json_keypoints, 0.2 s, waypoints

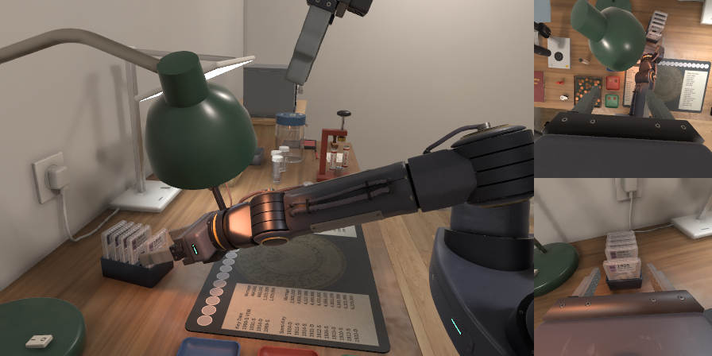R 682 18 68, 90 -17 -40, -19 -98 -1, 84. L 448 143 386, 32 4 -95, -1 -100 -5, 84. Camera 430 592 415, 11 -94 -33, -99 -13 3
{"right": {"points": [574.3, 38.9, 116.1, 692.1, 68.9, 68.0, 671.9, -32.9, 67.0]}, "left": {"points": [409.8, 138.2, 500.2, 447.3, 91.5, 384.0, 448.3, 195.2, 389.0]}}

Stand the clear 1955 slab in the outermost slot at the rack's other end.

{"right": {"points": [574.4, 39.3, 116.2, 692.2, 69.2, 68.1, 672.0, -32.7, 67.4]}, "left": {"points": [409.6, 138.2, 500.2, 447.1, 91.6, 383.9, 448.1, 195.3, 389.0]}}
